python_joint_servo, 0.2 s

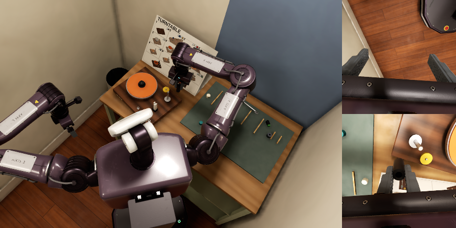R joints 121 43 -124 97 -76 20 -4, 509 -255 182, 0 -1 -100, 59 80 -1, 19. L joints 134 68 -129 125 -84 14 72, 384 301 188, 0 0 -100, -94 -34 0, 110. Torso joints 755. Base. Camera -205 13 1293, 45 -15 -88, -22 -97 6
right.servo_j([2.104, 0.759, -2.162, 1.694, -1.324, 0.343, -0.070])
right.gripper.move(0.019)
left.servo_j([2.346, 1.186, -2.249, 2.179, -1.460, 0.247, 1.262])
left.gripper.move(0.110)
torso.move(0.755)
base.move(0.000, 0.000, 0.000)

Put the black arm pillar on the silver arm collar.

right.servo_j([2.130, 0.660, -2.151, 1.688, -1.306, 0.400, -0.058])
right.gripper.move(0.011)
left.servo_j([2.348, 1.187, -2.248, 2.180, -1.462, 0.249, 1.263])
